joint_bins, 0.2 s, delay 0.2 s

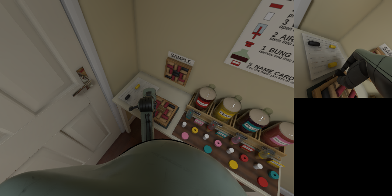R joints -25 0 120 -11 -73 -3, 559 185 73, 24 -12 -96, 91 38 18, 7, tips 19 37 149, 21 73 150, 8 53 76, -13 50 68. Torso joints 552. Base. Head 21 55. Camera 97 26 802, 54 21 -82, 36 -93 0

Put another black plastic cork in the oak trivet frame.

127 127 125 98 119 166 0 128 128 128 128 128 128 128 128 128 128 128 128 128 128 128 128 128 128
